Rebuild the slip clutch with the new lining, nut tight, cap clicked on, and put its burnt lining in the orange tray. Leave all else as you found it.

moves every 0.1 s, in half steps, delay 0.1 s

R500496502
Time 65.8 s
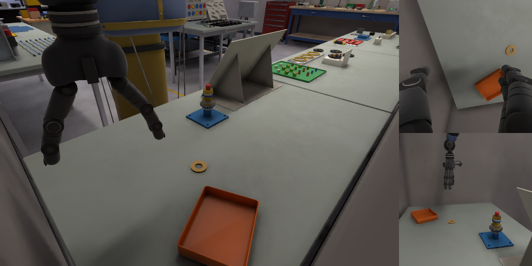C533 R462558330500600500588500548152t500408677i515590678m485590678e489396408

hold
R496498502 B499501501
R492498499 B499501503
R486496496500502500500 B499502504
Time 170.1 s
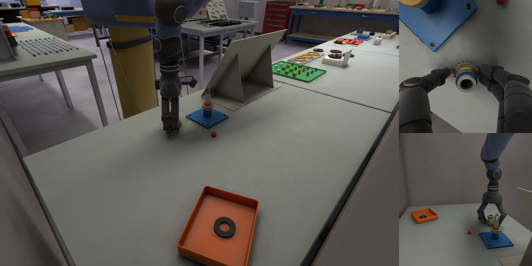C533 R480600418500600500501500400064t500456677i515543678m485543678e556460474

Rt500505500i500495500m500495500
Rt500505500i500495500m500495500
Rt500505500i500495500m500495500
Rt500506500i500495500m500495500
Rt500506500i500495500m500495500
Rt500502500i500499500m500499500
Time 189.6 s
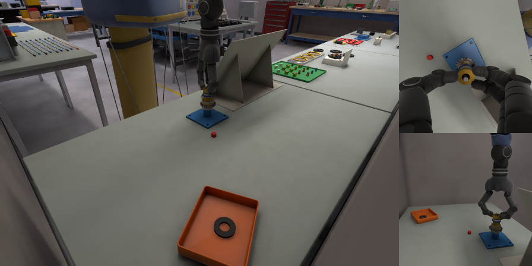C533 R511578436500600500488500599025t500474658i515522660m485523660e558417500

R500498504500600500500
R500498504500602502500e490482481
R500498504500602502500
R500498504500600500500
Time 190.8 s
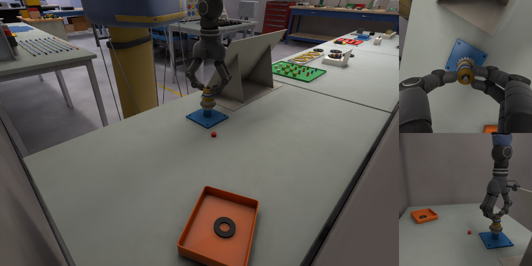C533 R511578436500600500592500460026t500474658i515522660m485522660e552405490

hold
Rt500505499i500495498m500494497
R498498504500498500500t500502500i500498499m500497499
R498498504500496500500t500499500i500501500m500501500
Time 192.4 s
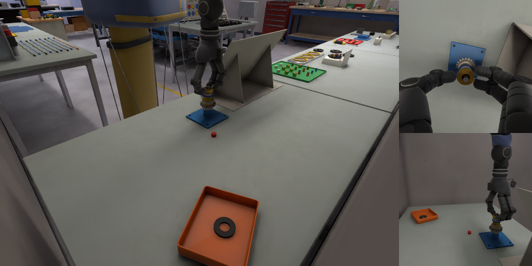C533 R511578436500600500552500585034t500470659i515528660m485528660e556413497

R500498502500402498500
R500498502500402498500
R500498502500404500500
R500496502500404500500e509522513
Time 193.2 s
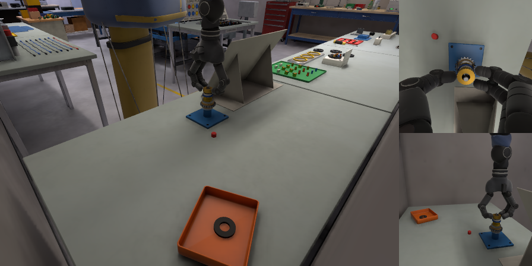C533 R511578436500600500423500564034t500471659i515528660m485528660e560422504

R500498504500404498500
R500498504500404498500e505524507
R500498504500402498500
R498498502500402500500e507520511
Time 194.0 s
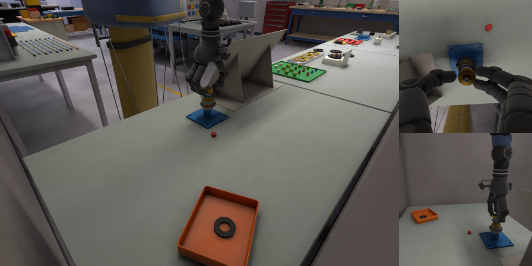C533 R511579436500600500426500432034t500471659i515528660m485528660e563431510

R498498504500402500500e505520509
R498498504500402500500
R498496502500402498500e504520502
R498498502500402498500
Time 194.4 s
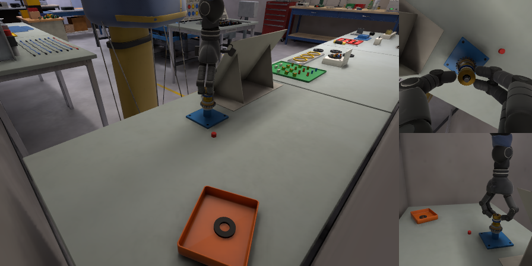C533 R511579437500600500489500401034t500471659i515528660m485528660e564434513

R498498502500404500500e502522502
R498498502500404500500
R498496502500418500500e502518502
R498498504500454500500
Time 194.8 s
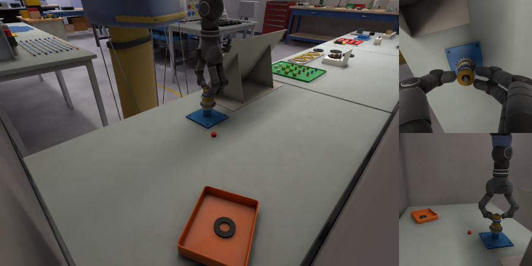C533 R511579436500600500556500417034t500471659i515528660m485528660e565439514

R498498504500486500500
hold
R498496502500500500500
hold
hold
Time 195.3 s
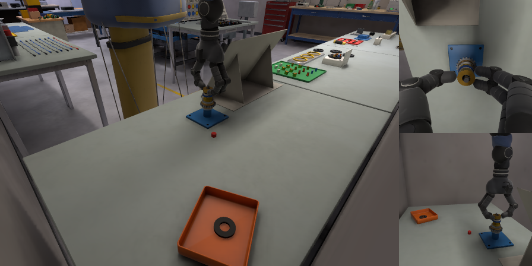C533 R511579436500600500566500425034t500471659i515528660m485528660e565440515

R500498502500502500500t500506500i500495500m500495500
R500498502500504500500
R500498502500506500500i500495500m500495500
R500496502500506500500t500498500i500495500m500499500
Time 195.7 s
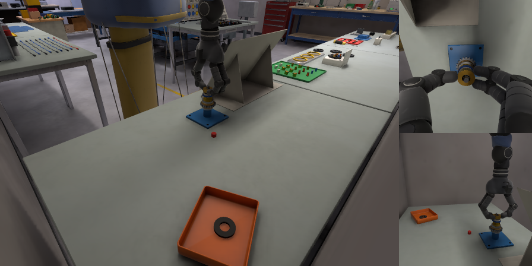C533 R511579436500600500564500423027t500474659i515524660m485524660e565440515

R500498502500508500500t500500499i500499499m500499499
R500498502500518500500t500503497i500498498m500497498
R498498504500548500500t500507497i500496498m500495498e501490494
R500496504498578500500t500507497i500496498m500494498
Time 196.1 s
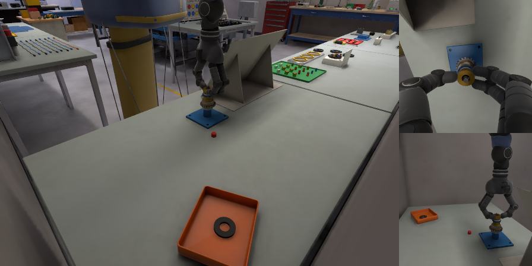C533 R511579436500600500555501417027t500473658i515522660m485524660e565440514

R500496504498594500500t500507497i500495498m500494498e495482487
R500496504500596500500m500493498
R500496502500598500500i500494498e497482488
R500496502500598500500
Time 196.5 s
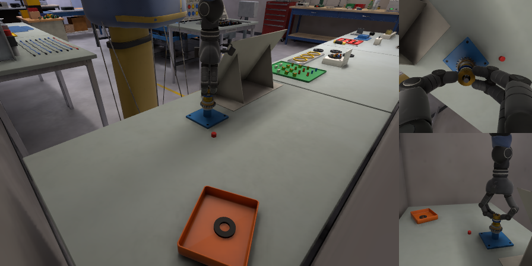C533 R511579436500600500491500400025t500475658i515522659m485523660e564436512

R500496504500598500500e497482488
R500496504500596500500
R500496504500596500500e496482485
R500498504498598502500
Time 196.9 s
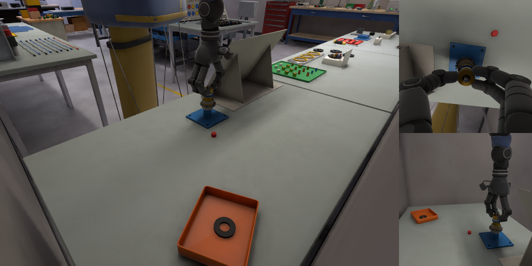C533 R511579436500600500428500430025t500475658i515522660m485523660e563432510

R500498504498598502500e492482483
R500496504500596500500
R500496504500598500500
R500498504500600500500e496486485
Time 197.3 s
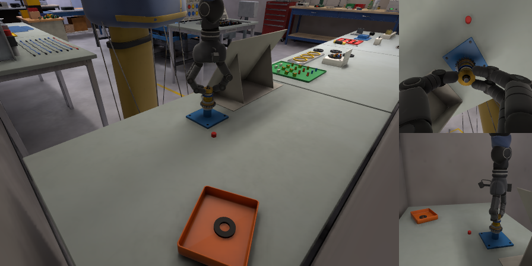C533 R511579436500600500400500494025t500475658i515522660m485523660e562427507

R500498504498600500500
R500498504498600500500e492482481
R500498504500602502500
R500498504500602502500
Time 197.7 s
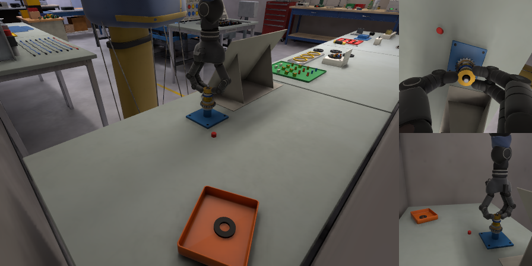C533 R511579436500600500422500563025t500475658i515522660m485523660e561423504

R500498504500602500500e494482483
R500498504498600500500
R500498504498600500500e490480479
R500498504500602502500
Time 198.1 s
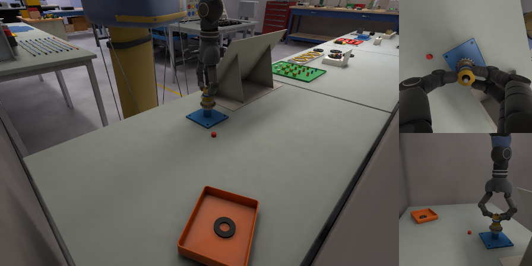C533 R511579436500600500485500599025t500474658i515522660m485522660e559419501

R500498504500602500500
R502498504500600500500e490482481
R502498504500600500500
R500498504500602502500e488482479
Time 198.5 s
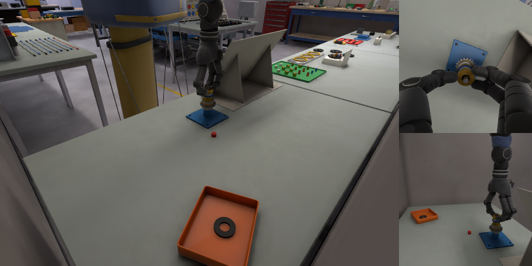C533 R511579436500600500555499583025t500474658i515521659m485522660e557414497

R500498504500602502500
R500498504498602502500
R500498504498600500500e488482479
R500498504500600500500
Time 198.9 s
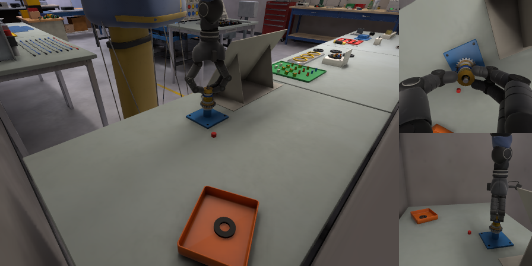C533 R511579436500600500597500524025t500474658i515521659m485522660e555410494

R500498504500602500500
R500498504500586502500
R500498504500548500500
R498498504500516500500
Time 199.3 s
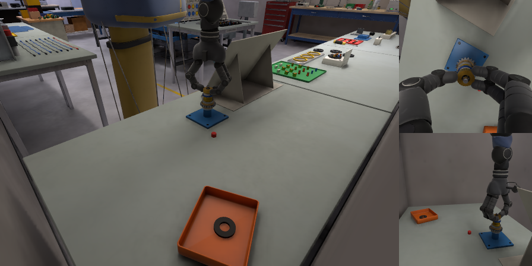C533 R511579436500600500592500460025t500474658i515521659m485522660e552406490

hold
hold
R498498504500496500500t500504499i500497499m500496498
Rt500501500i500499500m500499500
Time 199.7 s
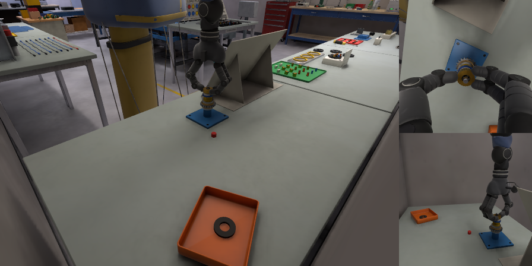C533 R511579436500600500591500458025t500474658i515521659m485522660e552406489

R498498504500494500500t500499500i500501500m500501500
R500498504500484500500t500497500i500502500m500502500e500504496
R500498502500454500500t500496500i500503500m500504500
R498498502500422500500i500503500
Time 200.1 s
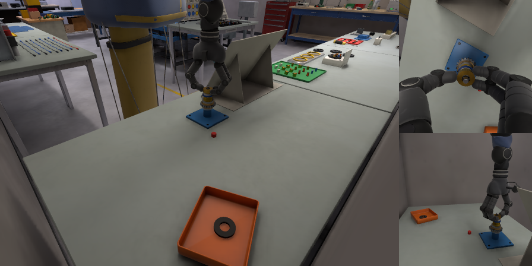C533 R511579436500600500594500467029t500472658i515523660m485524660e552406489

R498498502500406500500
R500498502500402498500t500501500i500503500m500502500e513522511
R500496500500402498500t500501500
R498496500500402500500i500502500
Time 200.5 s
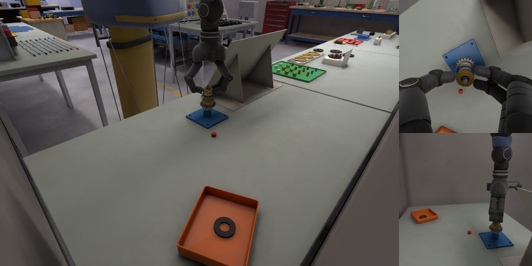C533 R511579436500600500594500533034t500470658i515526660m485527660e554410493

R500498502500402500500e511524513
R500498502500402498500
R500496500500404498500
R500496502500404500500
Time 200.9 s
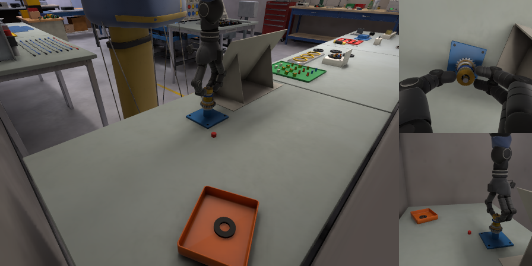C533 R511579436500600500549500587035t500470658i515528660m485528660e556414496

R500498502500402500500e511524513
R500498504500402498500
R500496502500402498500
R500496502500402500500e508524515
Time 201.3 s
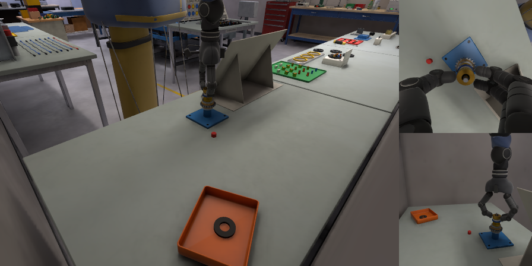C533 R511579436500600501480499598035t500471658i515528660m485528660e559418500

R500498502500402500500
R502498504500404498500
R500496504500404498500e507522509
R500498504500402498500
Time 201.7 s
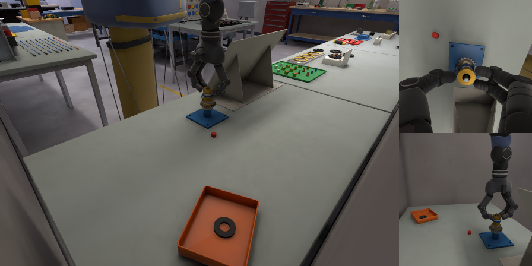C533 R511579436500600500421500561035t500471658i515528660m485528660e560423504

R498498502500402500500e505522507
R500498502500402500500
R500496504500404498500
R497496506500404498500e507524511
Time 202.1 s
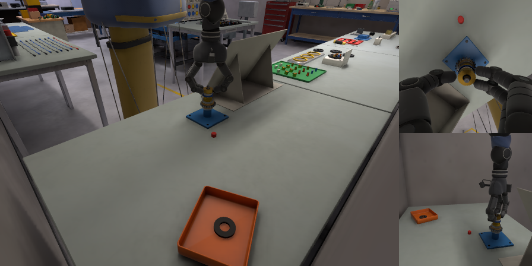C533 R512579436500600500400500494035t500471658i515528660m485528660e562427507

R498496504500402500500
R500498504500402500500e505520509
R498498504500402498500
R498498502500402498500
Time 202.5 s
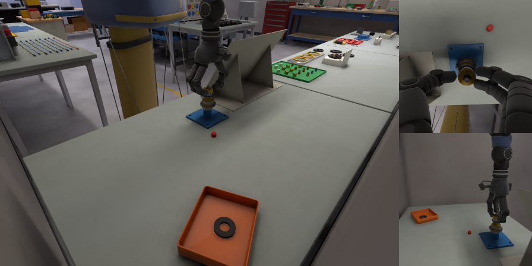C533 R511579436500600500429500430035t500471658i515528660m485528660e563431510

R498498502500402500500e503522506
R498496502500404500500
R498496504500404500500
R498498504500402500500e502522502
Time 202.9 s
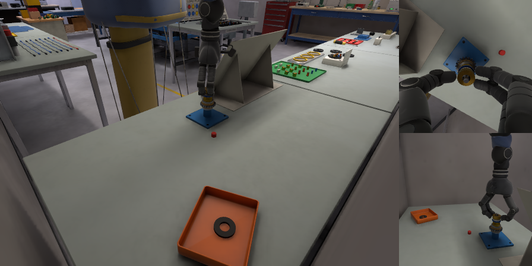C533 R511579436500600500492500400035t500471658i515528660m485528660e564435512

R498498504500402498500
R498496502500402498500
R498496502500424500500
R498498502500462500500
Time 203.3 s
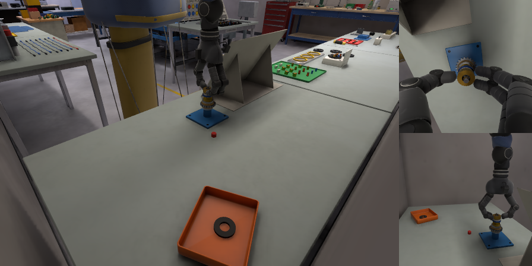C533 R511579436500600500559500419035t500471658i515528660m485528660e565439514

hold
hold
hold
R500496504500502500500t500505500i500495500m500495500
R500496504500504500500
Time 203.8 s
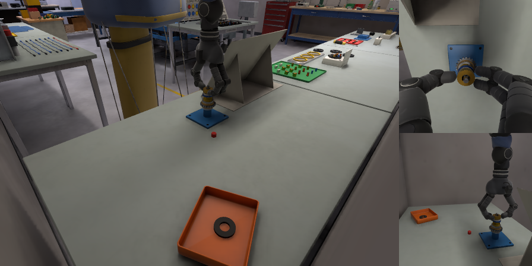C533 R511579436500600500566500425035t500471658i515528660m485528660e565441515

R500496502500506500500i500495500m500495500e499494492
R500496502500506500500t500498500i500495500m500499500
R500498502500508500500t500499500i500499500
R500498502500518500500t500502499i500499499m500498499
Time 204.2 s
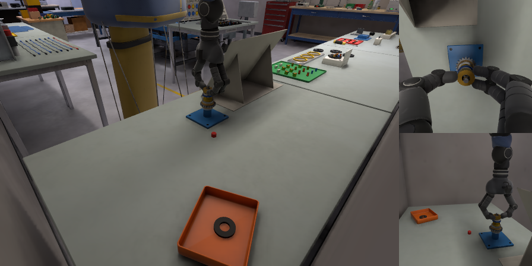C533 R511579436500600500563500422028t500473659i515523660m485524661e565439514

R498498504500548500500t500506497i500498498m500495498
R500498504500578500500t500506497i500497498e499486492
R500498504500594502500m500495498
R500496502500598502500t500506498i500496499
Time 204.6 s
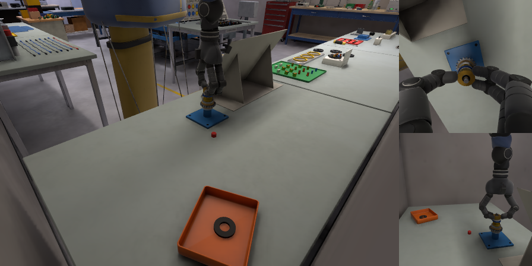C533 R511579436500600500535500406026t500474658i515522659m485523660e565438513

R500496502498598500500e495482487
R500496504498596500500t500507498i500495499m500493498
R500496504500596500500
R500496502500598500500i500494498e497484488
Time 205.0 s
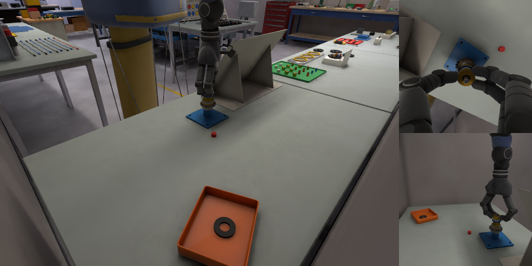C533 R511579436500600500465500406025t500475658i515522660m485523660e564434511

R500498502500598500500
R500498504500598500500e494482481
R500498504500596500500
R500498504498596502500e493482487
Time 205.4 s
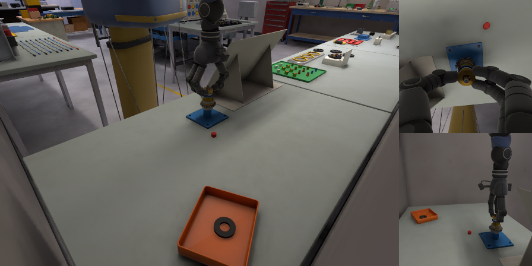C533 R511579436500600500412500452025t500475658i515522660m485523660e563430508

R500498504498598502500
R500498504500600500500
R500498504500600500500e494484481
R500498504500602500500
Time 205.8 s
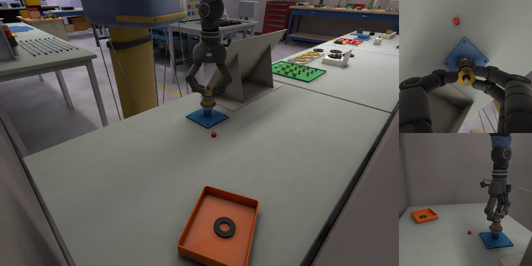C533 R511579436500600500402500522025t500475658i515522660m485523660e561426506

R500498504500602500500e496482485
R500498504500602502500e492482481
R500498504500600502500
R500498504498600502500e490482481
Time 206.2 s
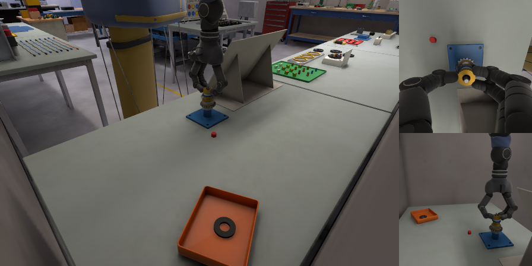C533 R511579436500600501443500582025t500475658i515522660m485523660e560421502

R502498504498602500500
R500498504498602500500
R500498504500600500500
R502498504500600502500e490482481
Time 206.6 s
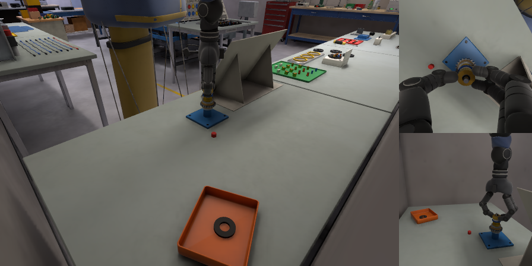C533 R511579436500600500513500599025t500475658i515522660m485523660e558417499

R502498504500602502500
R500498504500602500500
R500498504500602500500e489482477
R500498504500600502500
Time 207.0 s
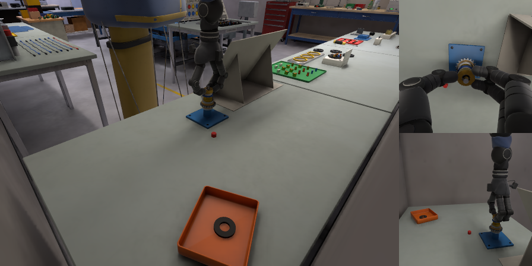C533 R511579436500600500576500564025t500474658i515521660m485522660e556413495

R500498504500600502500e488482479
R502500504498602500500
R500500504498602500500e487482474
R500498504500586500500
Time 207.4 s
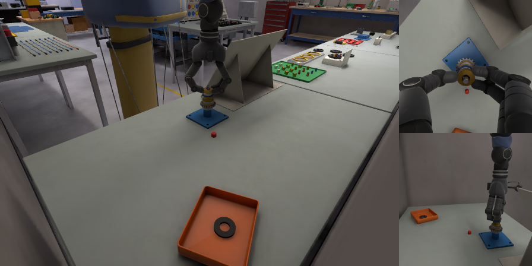C533 R511580436500600500600500496025t500474658i515521659m485522660e553408491

R500498504500548500500
hold
hold
Rt500506498i500496499m500495498
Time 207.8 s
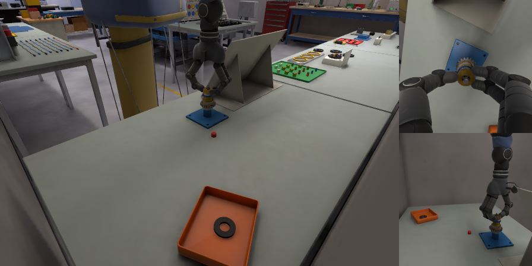C533 R511580436500600500590500457025t500474658i515521659m485522660e551405489

R500498502500496500500t500502499i500498499m500498499
R500498502500492500500t500499500i500501500m500501500
R498500502500484500500t500498500i500502500m500502500
R498498502500454500500t500497500i500503500m500503500
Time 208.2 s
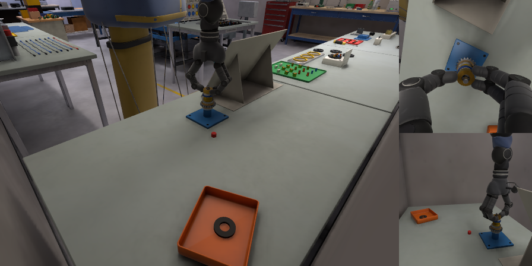C533 R511580436500600500592500460026t500473658i515522660m485523660e551406489

R498498502500422500500t500497500i500503500m500504500
R498498502500406500500t500497500i500503500m500503500e513524513
R500498502500402500500i500502500
R500496502500402500500t500501500i500503500m500501500
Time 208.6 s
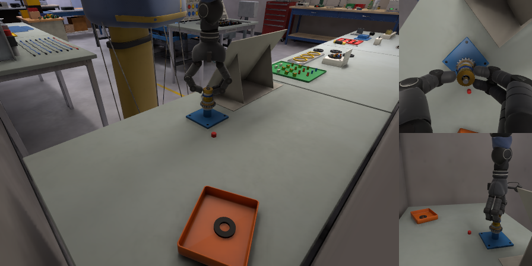C533 R511580436500600500600500507033t500470658i515525660m485527660e554409492

R498496502500402500500t500501500m500501500e512524515
R498498502500402500500
R500498500500402498500
R500496500500404498500e509522509
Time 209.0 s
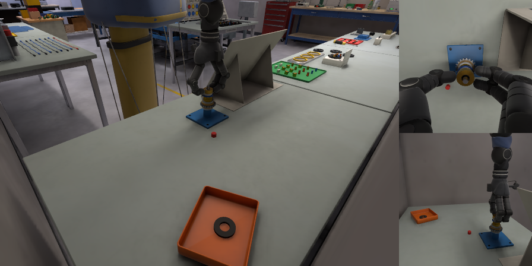C533 R511580436500600500570500571035t500470658i515528660m485528660e556413496

R500496502500404500500
R500498502500402500500e511522513
R502498504500402500500
R500496502500402498500
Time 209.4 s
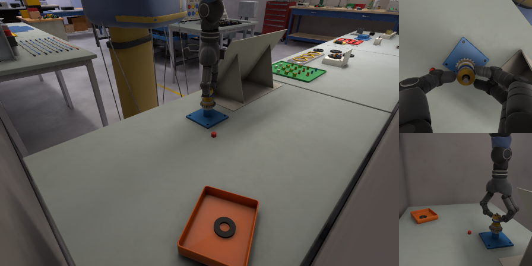C533 R511580436500600500507500600035t500470658i515528660m485528660e558418500

R500498502500402498500e509524509
R500498502500404500500
R502496504500404500500
R500496504500402500500e505522509
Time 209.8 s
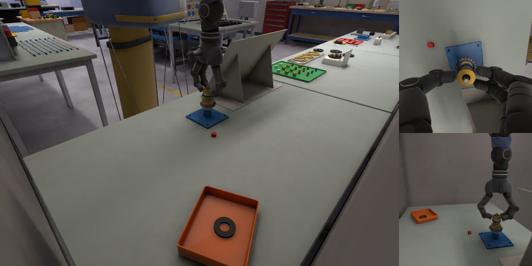C533 R511580436500600500440500580035t500470658i515528660m485528660e560422503

R500498504500402498500
R500498504500402498500
R498496502500402500500e507524511
R500496504500404500500
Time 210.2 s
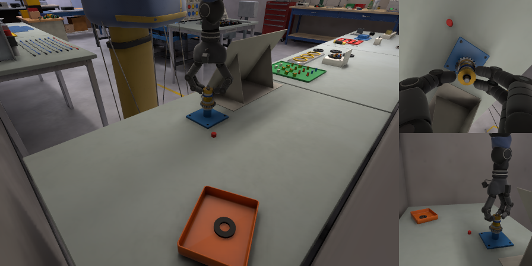C533 R511580436500600500402500521035t500470658i515528660m485528660e562426506

R498498504500404500500
R498498504500402500500e505522509
R500498504500402498500
R498496502500402498500
